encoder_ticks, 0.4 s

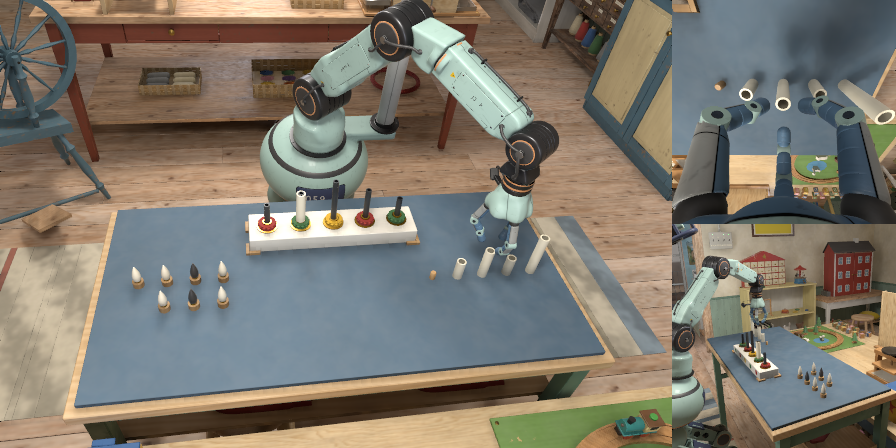R joints -34 29 75 -7 67 -23, 465 316 125, 0 0 -100, 50 86 0, 38, tips 0 -27 147, 23 13 146, -23 13 146. Torso joints 162. Base. Camera 1191 -202 913, -71 16 -69, 16 99 6
1657,2375,2905,1972,2807,1783,38,0,-27,147,23,13,146,-23,13,146,162,0,0,2048

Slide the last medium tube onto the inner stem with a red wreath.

1659,2383,2921,1971,2782,1789,38,0,-27,146,23,13,146,-23,13,146,162,0,0,2048
